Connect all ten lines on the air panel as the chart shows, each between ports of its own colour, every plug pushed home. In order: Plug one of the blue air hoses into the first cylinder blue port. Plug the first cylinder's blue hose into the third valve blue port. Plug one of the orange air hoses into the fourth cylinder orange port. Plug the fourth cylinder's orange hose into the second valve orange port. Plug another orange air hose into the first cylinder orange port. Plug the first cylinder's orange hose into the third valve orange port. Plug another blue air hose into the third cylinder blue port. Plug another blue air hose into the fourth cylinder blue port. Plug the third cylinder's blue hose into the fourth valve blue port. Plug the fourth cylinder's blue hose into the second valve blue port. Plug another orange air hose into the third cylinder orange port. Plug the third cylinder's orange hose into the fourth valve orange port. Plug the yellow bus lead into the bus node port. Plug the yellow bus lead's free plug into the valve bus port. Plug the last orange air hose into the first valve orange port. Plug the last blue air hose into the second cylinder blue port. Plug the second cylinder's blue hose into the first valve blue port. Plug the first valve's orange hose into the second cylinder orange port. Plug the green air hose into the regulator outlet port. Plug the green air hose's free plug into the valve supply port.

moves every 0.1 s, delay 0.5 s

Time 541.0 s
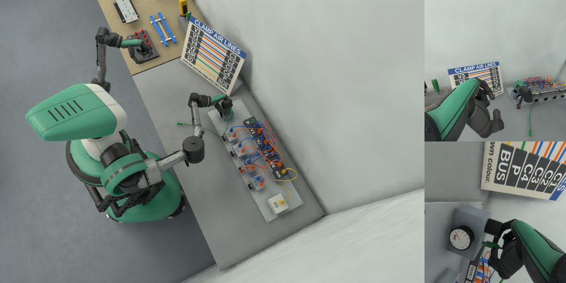C568 R530834430576543451556497583001t518535606i522556608m507545563r489543555l478542551e483783354 L422777469548571448416520449012t517472606i517433608m507456574r490460566l479461559e349825458

R501501501500500500500t504521486
R501499500499500500500t504521487
hold
hold
hold
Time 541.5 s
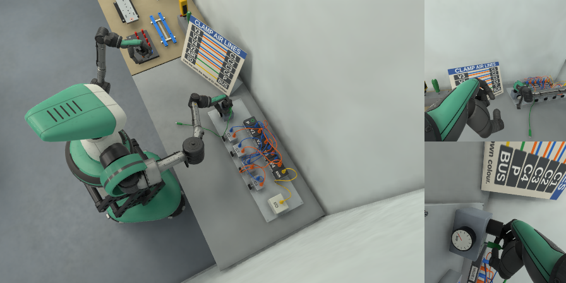C568 R530835430575545452555497583000t516535606i519556608m507545563r489543555l478542551e483784353 L422777468548571448416520449012t517472606i517433608m507456574r490460566l479461559e349825457

hold
R499497500500500501500
R499495500
R499491500
R499488500
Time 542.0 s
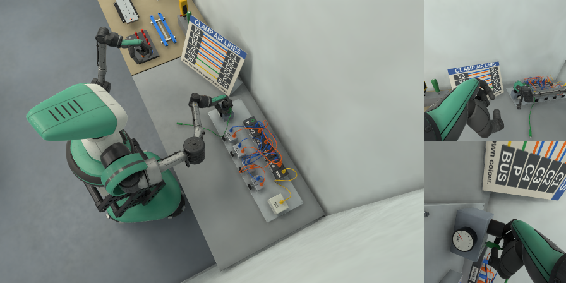C568 R530836430575545451555498583000t518535606i519556608m507545563r489543555l478542551e483784353 L422778469548571448416520449012t517472606i517433608m507456574r490460566l479461559e349825458

R499489499t502518489i504483488
R500490499t501513492i503487491m500501499l500500499
R501492500t500510495i502490494
R500495500
Rl501500501
